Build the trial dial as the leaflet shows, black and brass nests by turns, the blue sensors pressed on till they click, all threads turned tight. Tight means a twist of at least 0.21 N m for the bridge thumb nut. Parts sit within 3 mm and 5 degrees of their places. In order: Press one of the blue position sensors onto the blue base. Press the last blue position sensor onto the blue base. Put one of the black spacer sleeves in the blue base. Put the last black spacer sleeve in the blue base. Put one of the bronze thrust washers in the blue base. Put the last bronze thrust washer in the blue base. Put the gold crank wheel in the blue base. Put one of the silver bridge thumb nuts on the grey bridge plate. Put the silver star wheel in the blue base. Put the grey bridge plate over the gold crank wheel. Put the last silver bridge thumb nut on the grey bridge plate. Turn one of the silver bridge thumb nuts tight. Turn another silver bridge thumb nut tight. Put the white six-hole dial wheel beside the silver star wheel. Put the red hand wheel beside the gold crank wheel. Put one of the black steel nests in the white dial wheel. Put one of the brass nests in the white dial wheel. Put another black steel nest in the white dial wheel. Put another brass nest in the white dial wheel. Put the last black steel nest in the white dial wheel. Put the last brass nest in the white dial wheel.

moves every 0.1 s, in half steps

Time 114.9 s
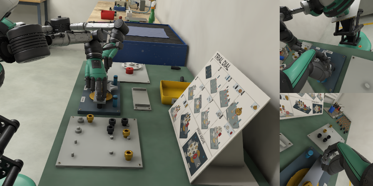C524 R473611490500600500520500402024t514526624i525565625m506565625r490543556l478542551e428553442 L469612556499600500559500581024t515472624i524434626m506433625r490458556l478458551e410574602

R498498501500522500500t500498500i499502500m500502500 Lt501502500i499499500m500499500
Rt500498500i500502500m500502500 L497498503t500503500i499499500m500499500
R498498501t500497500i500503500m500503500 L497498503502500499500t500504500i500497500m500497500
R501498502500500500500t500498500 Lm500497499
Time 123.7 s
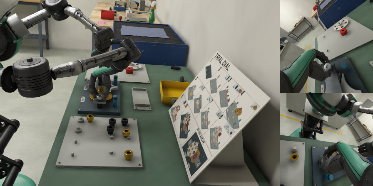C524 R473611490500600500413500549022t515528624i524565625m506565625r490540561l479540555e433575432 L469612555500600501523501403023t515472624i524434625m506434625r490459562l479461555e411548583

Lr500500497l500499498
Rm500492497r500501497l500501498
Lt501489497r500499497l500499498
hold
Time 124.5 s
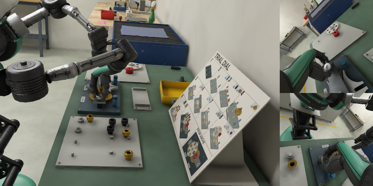C524 R473611490501600499432501574022t514528624i523564625m506565625r490542557l478541551e431575425 L469612555500600501490501400023t515472624i524434625m506435625r490458557l478458551e409546587

R499500498500610500500e457498396 L497498500500610500500t500488497r499499499e446486570
R499500498500612500500 L500500500498610501500t500486496i499506498m500506498
R499500498500614500500e445480413 L500498500498610501500t500484496i499507498r500499499e437514582
R499500498502610499500 L499498498500608500500m500507498
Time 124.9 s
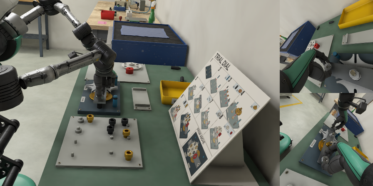C524 R473611490500600499498501600022t514528624i523564625m506566625r490542556l478542551e421573406 L469612555499600500427499431023t515472624i524434625m506435625r490457556l478458551e397546602

R499500498502604499500 L499500498499602498500e443556582
R499500498502598499500 L499498498499598498500
R497500500500598500500 L497500500500596500500
R499500498500598500500t504517495e495460507 L499500498500596500500
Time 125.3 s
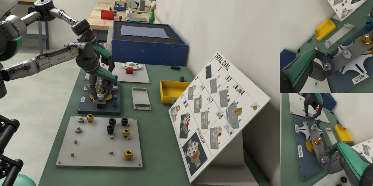C524 R473611490499600500572500569022t514529624i523565626m506566625r490542556l478542551e414567399 L468613555500600501400499506022t515471624i524434625m506434625r490457556l478458551e386557617

R499500498500596500500 L499498498498596501500
R499500498499594498500e516462536 L499498498497594500500
R499500498499594498500 L499500498499592498500
R499500498497594500500e531462567 L499498498499594498500e524540501
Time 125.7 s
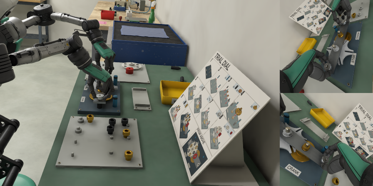C524 R473611490500600501600500508022t516529624i524566626m506566625r490542556l478542551e417559405 L468613555500600500427500568022t514472624i524435625m506434625r490457556l478458551e383564621

R499500498498596501500i499490497 L499498498500596500500e540544488
R499500498498602501500 L500498500500602500500
R499500498497608500500e535480598 L499498498500608500500
R499500498497612500500e529480605 L499500498499612498500
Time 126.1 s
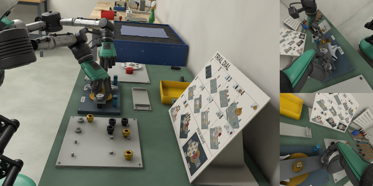C524 R473611490501600501578500437022t517528624i524565625m507565625r490542556l478542551e424553423 L469613555500600500493500600022t515472624i524435625m506435625r490457556l478458551e394571616

R497500500498612501500t500512497i499493498m500494498e513464611 L499498498499614498500t500489497i499505499m500505498
R497500500498610501500t500504499i500498499m500499499e495452612 L499498498500612500500t500497499i500501499m500502499
R499498498498600501500t500499500i500501500m500501500e495472592 L499498498503602500500t500501500i500499500m500499500
R499498498500560500500t500499500i500502500m500502500 L497498500503562500500t500501500i500499500m500498500
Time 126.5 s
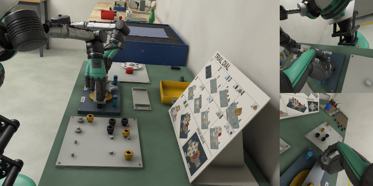C524 R473611490501600500519500402024t517527625i525566625m507566625r490542556l478542551e425546444 L468613555500600499559501581025t515473624i524434625m506434625r490457556l478458551e409572602

R499500498500510500500t500499500i499502500m500502500 L497498500503512500500t499501500i500498500m500498500
R499498498500454500500t500499500i500502500m500503500 L497498500503454500500t499502500i500497500m500497500
R497498500500410500500t500497499i500504500m500504500r500499502l500499501e482476440 L498500501503410500500t500503500i500497500m500497500e442496565
R497498500502390499500t499497499i500503500r500500504l500499504 L498500501500392500500
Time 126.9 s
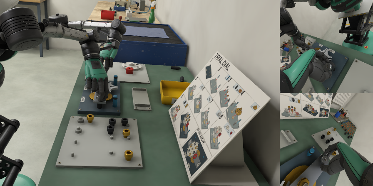C524 R473611490501600500552500415031t516524624i525570625m507570625r490542557l478541552e424544440 L469613555499600500528500596031t515477625i524430625m506430625r490457556l478458551e405572607

R497498500502388499500t499498500i499502500r500499503l500499503 L497498500500388500500r500501502l500501501
R499500498500390500500r500499506l501499505 L499500498500386500500m500499500r500502506l501502505e420490560
R500500500500390500500 L499500498500388500500i500499500r500501504l500501503
R500500500503396500500r500499505l500500503 L499498498499394498500r500503504l501502503
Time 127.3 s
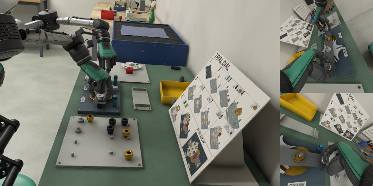C524 R473612490500600500595500470034t516522625i524571625m507571625r490541563l478540557e419546419 L468613555499600501459499591033t515477625i524430625m506429625r490459560l478460555e389570619

R499498498503402500500r500500502l500500502e471536413 L499498498500400497500r500502504l501502503
R499498498503404500500r500500502 L499498498500402497500
R500498500503402500500 L499498498500402500500e492470496
R502500499503404500500l501500501 L500498497500404500500r500499502l500500501
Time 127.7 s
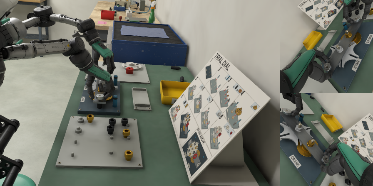C524 R473611490500600500587500549034t516522625i524571625m507571625r490540566l478540559e413554403 L468612555499600500405499532033t515477625i524429625m506429625r490461564l479462558e383566622

R502500499502406499500 L502498499502406499500
R502500499503408500500 L500502500502406499500l500499501e539466469
R503498500501404502500e527578501 L500500500500402500500
R503500500501400502500 L500500500500398500500l500499501
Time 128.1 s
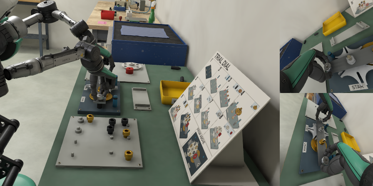C524 R473611490500600499544501590034t516522625i524571625m507571625r490540566l479540559e415566400 L468612555500600499404500472033t515477625i524429625m506429625r490460566l479461559e390559615

R503502497501396502500 L503500500501394502500e570464428
R502498499501392502500 L501500502501390502500
R498500501501388502500 L498500501501388502500e566476416
R500500503500388500500t499503500i500498500m500498500 L497500500503388503500t500497500i500501500m500502500e555468409
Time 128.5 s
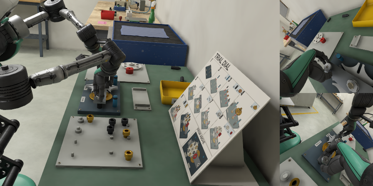C524 R473611490500600500458500591034t515522625i524571625m507571625r490540566l479540559e425574412 L469613555501600499462500408033t515477625i524429625m506429625r490460566l478461559e404553600

R501500502500388500500t499506500i500495500m500495500 L497500500503388503500t500494500i500504500m500505500e542462406
R500498500500394500500i500495500 L499498498501394502500e533468411
R498498501500430500500t500505500i500495500m500495500 L499498498500430500500t500498500i500504500m500505500
R498500501497472500500t500500499i500495500m499500500 L499498498500472500500t501500499i500504500m500502500
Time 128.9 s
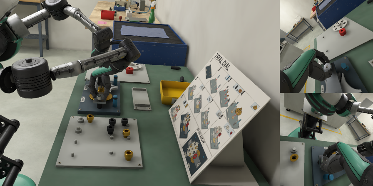C524 R473611490500600501413500550025t516526625i524566626m507567626r490540566l479540559e432575430 L469613555501600500522500403026t515474625i524433625m506433626r490460566l478461559e411547584

R497500500497494500500t500502500i500499500m500499500 Li500504500m500500499
Rt500509498i499497499m500497499r500500499l500500499 Lt500495499i499500500m500502499
R500500500500506500500t500513497i499497498m500495498r500500497l500500497 L499498498501506502500t500488498i499502499m500505498r500500498l500500499
R500500500499542498500t500511498 L498500501501542502500t500486497i499505498m500507498r500500497l501500497e484488518
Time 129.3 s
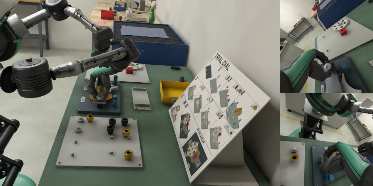C524 R473611490500600500415500553023t516527625i523565625m506566625r490540564l479540557e433575431 L469613555500600501518501402024t515472624i524433625m506434625r490460565l478461559e411548584

R500500500499582498500t500512497i500496499r500500497l501500498 L498500501500584500500
R497498500500606500500t500513497i499494499m500494498r500500497l501501498e464500398 L497498500500606500500m500507498r500500497l501499497e452484565
R497500500500612500500t501514496i499493498m499492497l501501498 L498498501500610500500t501486497i499506499m500507498r500500497
R499500498500612500500t502516495i499493498r500500497l500500498 L498500501498610501500t501485496i499507498m500508497r500500497l500500498e439506580
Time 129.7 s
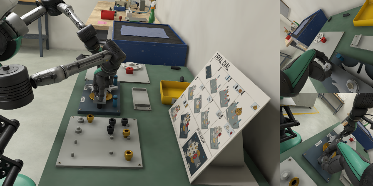C524 R473612490500600499466501594022t514528624i524565625m506567625r490540561l479540555e426575412 L468613555500600501454500411023t515472624i524434625m506434625r490460561l479460555e402545596

R500500500502612499500t503517495i499492498m499491497l500500498e447478422 L499498498498610501500t501483495i499508498m500509497r500500497l500500498
R500500500502606499500r500501497l500500498 L499498498500606500500t500483495l500500498
R500500500502600499500l500501498 L499500498499602498500t500484495r500499497l500499498
R500500500500598500500m500491497r500501498l500501498e472462479 L499500498497598500500l500499498e442542562
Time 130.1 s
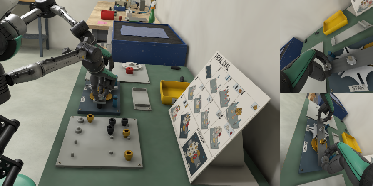C524 R473612490500600500549500587022t515528624i524565625m506566625r490541558l478541552e416570400 L468613555500600501402500478022t514471624i524434625m506434625r491459558l479459553e390552612

R499500498500598500500 L499498498498596501500
R499500498500596500500r500501498 L499498498498596501500r499499499l500499499
R499500498500596500500e509460526 L499500498497596500500
R499500498500596500500 L499498498497594500500
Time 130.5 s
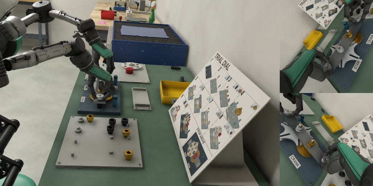C524 R473612490500600501594500535022t515529624i524565625m506567625r490542556l478541551e415561401 L468613555499600500411499546022t513472624i524435625m506434625r490458556l478458551e382560620

R499500498500596500500 L499498498499594498500t503484495r500498499e515550509
R500500497498596501500 L499498498499596498500
R499500496498602501500e535468585 L498498501498600501500e547546485
R497500497498608501500 L499498498500608500500
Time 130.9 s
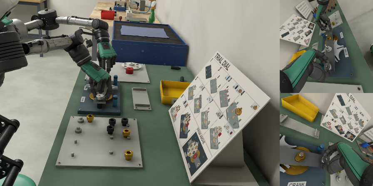C524 R473612490501600501593500463022t516528624i524565625m506566625r490542556l478541551e421554415 L468613555499600500464499593022t514472624i524435625m506434625r490457556l478458551e388570620

R497500497498610501500e534486599 L497498500499612498500
R499500498498610501500t500516495m500492497r500501500e524484599 L497498500499612498500t502484496i499506498
R496500498498612501500t500508498i499496499m500496499e506464606 L499498498500612500500t501492498i499503499m500504498
R496500498498612501500t500501500i500501500m500501500r500499500e496462606 L499498498500612500500t499500500i500499500m500499500
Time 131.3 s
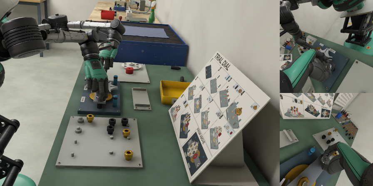C524 R473612490501600501536500407023t516528624i524565625m506566625r490543556l478541551e426549436 L469613555499600499544501590024t515473624i524435625m506434625r490457556l478458551e404573608

R497498500497582500500t500499500i500501500r500499500 L497498500502584499500t500501500
R499498498500538500500t501499500i500502500m500502500 L497498500502538499500t500501500i500499500m500498500
R499498498500480500500t501498500i500502500m500503500 L499498498503482500500t500501500i500498500m500498500
R499498498500428500500t501497500i500503500m500504500e485480453 L500498500503428500500t499502499i500496500m500496500e456496551
